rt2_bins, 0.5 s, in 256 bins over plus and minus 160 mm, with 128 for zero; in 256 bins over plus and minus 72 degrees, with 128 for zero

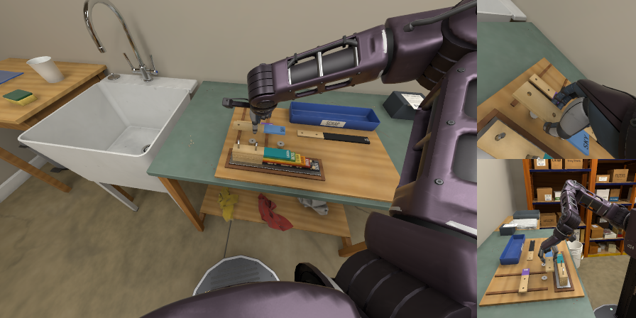R 506 -138 972, -1 0 -100, 94 -34 -1, 29, tips 12 18 104, 20 59 105, 5 59 105, -8 35 47, -18 35 43. Base. Camera 125 -15 1305, 61 -11 -78, -18 -98 0

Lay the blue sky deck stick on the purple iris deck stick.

0 206 114 88 128 128 129 209 128 128 128 128 128 128 128 128 128 128 128 128 128 128 128 128 128 128
